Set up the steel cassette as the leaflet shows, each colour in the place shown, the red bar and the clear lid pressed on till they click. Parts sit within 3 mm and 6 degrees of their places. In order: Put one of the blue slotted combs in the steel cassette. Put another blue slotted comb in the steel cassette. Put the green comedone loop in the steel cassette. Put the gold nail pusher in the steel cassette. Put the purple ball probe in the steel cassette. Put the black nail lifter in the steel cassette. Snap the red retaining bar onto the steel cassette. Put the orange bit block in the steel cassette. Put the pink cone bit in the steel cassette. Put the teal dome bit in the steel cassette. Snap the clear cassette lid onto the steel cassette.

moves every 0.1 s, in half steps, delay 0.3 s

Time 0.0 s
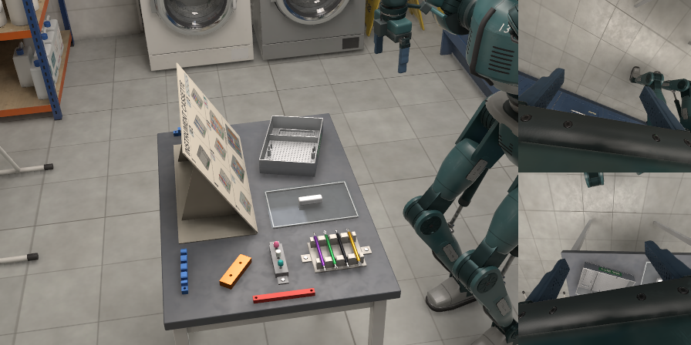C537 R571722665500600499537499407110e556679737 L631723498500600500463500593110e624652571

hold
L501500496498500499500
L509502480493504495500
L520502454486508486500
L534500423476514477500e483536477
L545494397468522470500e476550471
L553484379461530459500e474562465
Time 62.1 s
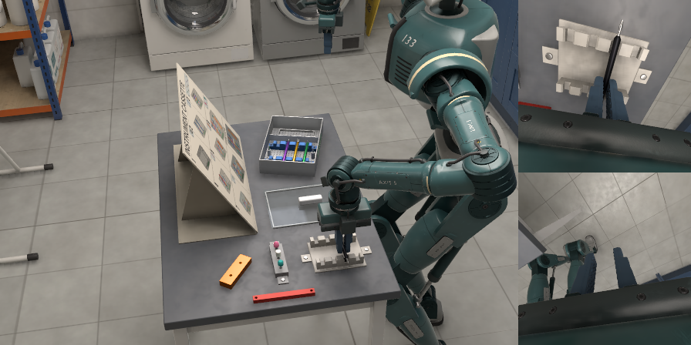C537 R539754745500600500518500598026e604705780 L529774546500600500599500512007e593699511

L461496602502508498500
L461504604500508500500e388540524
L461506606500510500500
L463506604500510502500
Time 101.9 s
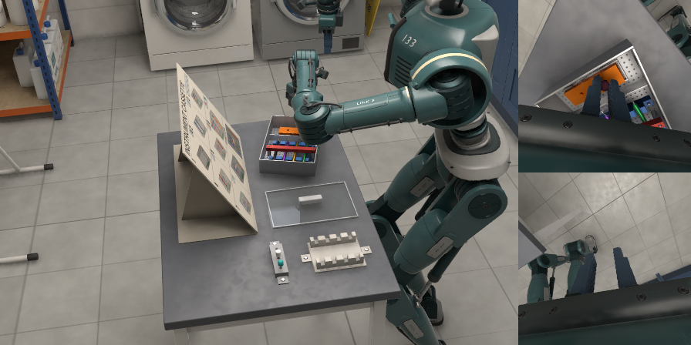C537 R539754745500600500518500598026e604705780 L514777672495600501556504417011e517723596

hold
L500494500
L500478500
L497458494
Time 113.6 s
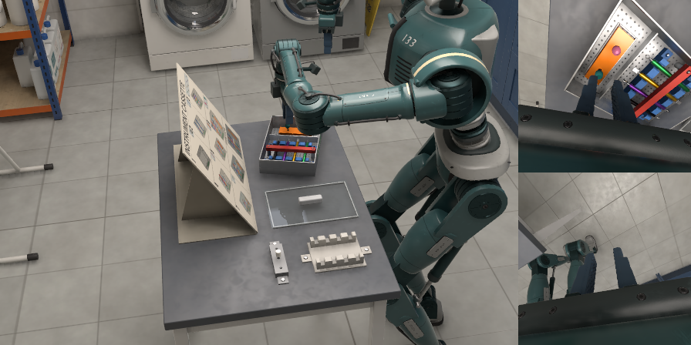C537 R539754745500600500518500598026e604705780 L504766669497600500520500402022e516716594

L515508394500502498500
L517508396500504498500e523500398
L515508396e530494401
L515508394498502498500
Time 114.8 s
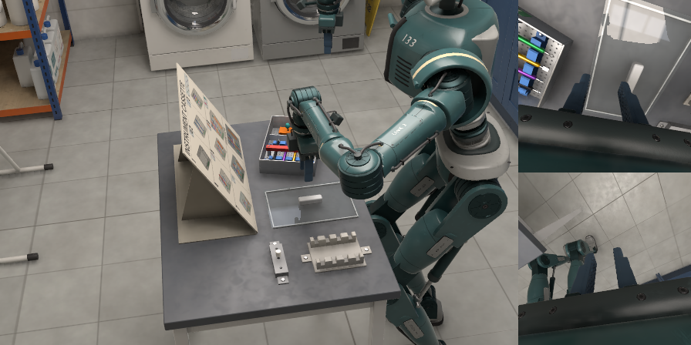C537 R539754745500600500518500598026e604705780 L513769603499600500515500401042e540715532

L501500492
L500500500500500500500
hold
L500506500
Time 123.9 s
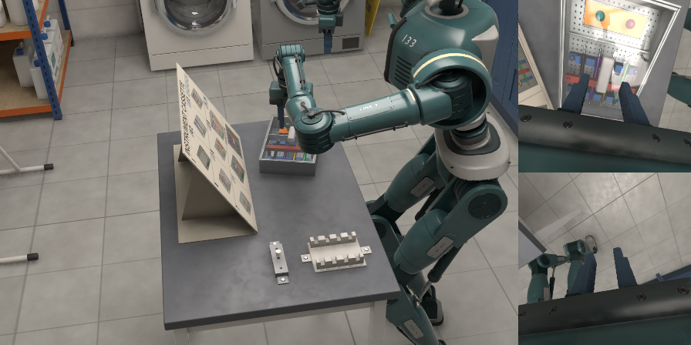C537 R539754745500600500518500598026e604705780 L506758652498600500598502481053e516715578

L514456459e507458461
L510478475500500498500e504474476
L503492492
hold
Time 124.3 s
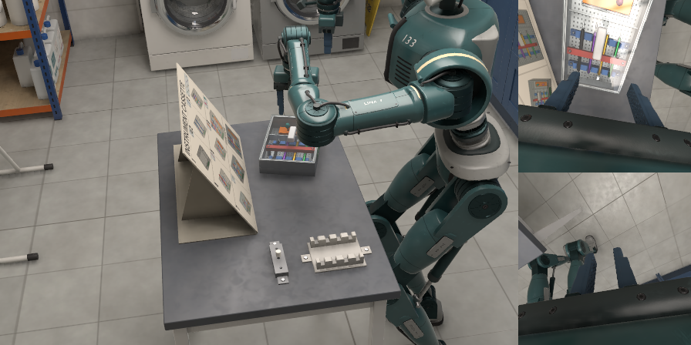C537 R539754745500600500518500598026e604705780 L510745643498600500598502481070e517704569

hold
hold
hold
hold
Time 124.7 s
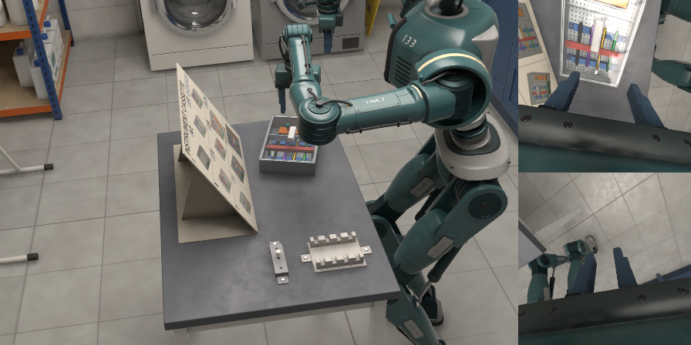C537 R539754745500600500518500598026e604705780 L510744642499600500598501481070e517703567

hold
hold
hold
hold
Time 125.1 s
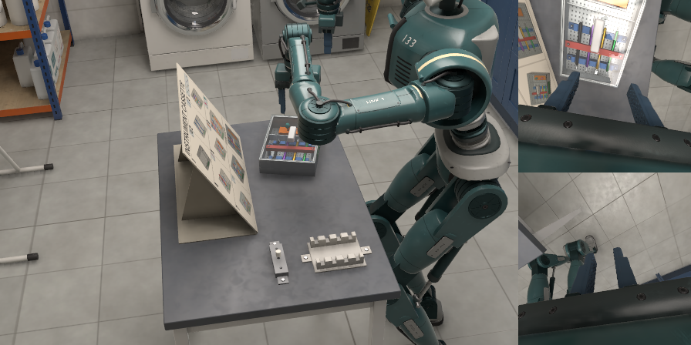C537 R539754745500600500518500598026e604705780 L510744642499600500598501481070e517703568

hold
hold
hold
hold
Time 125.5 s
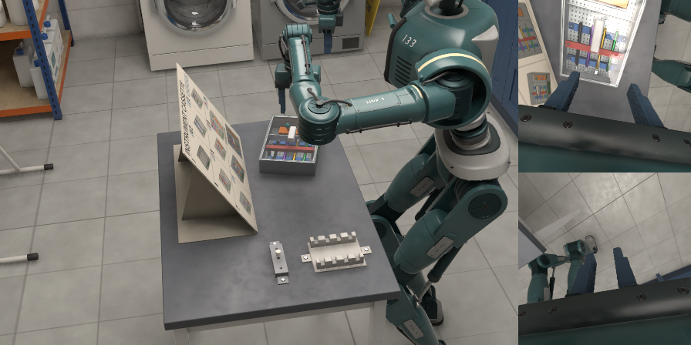C537 R539754745500600500518500598026e604705780 L510744642499600500598501481070e517703568

done
